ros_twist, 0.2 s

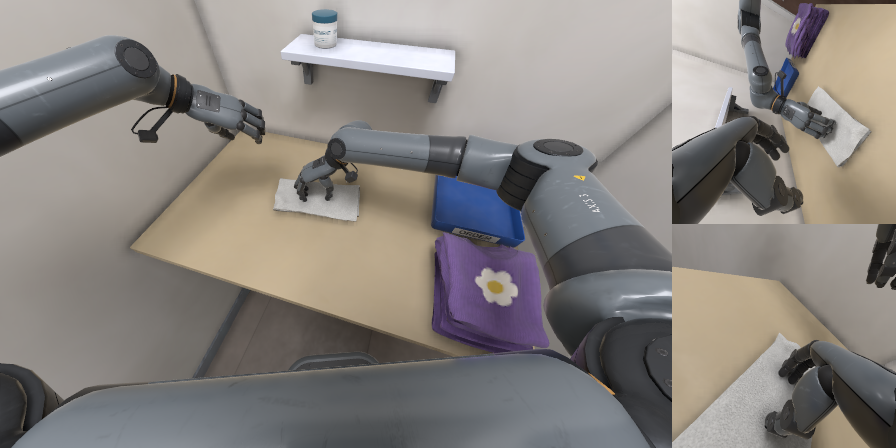R 592 23 21, 0 1 -100, 14 99 1, 52, tips 17 12 124, 27 81 124, 6 81 124, -16 81 121. L 631 184 207, 52 -10 -85, 13 99 -3, 52, tips 17 -12 124, 27 -81 124, 6 -81 124, -16 -81 121. Base. Head -4 55. Camera 121 -5 538, 57 -4 -82, -7 -100 0

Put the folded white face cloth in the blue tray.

right_twist: {linear: {x: 0.000, y: 0.000, z: 0.000}, angular: {x: 0.00, y: 0.00, z: 0.00}}
right_gripper: {position: 0.043}
right_thumb: {thumb_x: 0.000, thumb_y: 0.025, thumb_z: 0.000}
right_index: {index_x: 0.001, index_y: -0.026, index_z: -0.001}
right_middle: {middle_x: 0.000, middle_y: -0.028, middle_z: -0.001}
right_ring: {ring_x: -0.001, ring_y: -0.027, ring_z: 0.000}
left_twist: {linear: {x: 0.000, y: 0.000, z: 0.000}, angular: {x: 0.00, y: 0.00, z: 0.00}}
left_gripper: {position: 0.053}
left_thumb: {thumb_x: 0.000, thumb_y: 0.000, thumb_z: 0.000}
left_index: {index_x: 0.000, index_y: 0.000, index_z: 0.000}
left_middle: {middle_x: 0.000, middle_y: 0.000, middle_z: 0.000}
left_ring: {ring_x: 0.000, ring_y: 0.000, ring_z: 0.000}
cmd_vel: {linear: {x: 0.000, y: 0.000}, angular: {z: 0.00}}
head: {pan: 0.00, tilt: 0.00}
